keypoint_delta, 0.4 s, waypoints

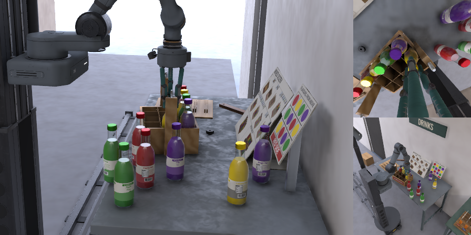R -7 487 1640, 0 100 0, 9 0 -100, 29. Base. Camera 660, 1 31 95, 100 -3 0

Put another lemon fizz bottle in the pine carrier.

R500501500498500521502500479
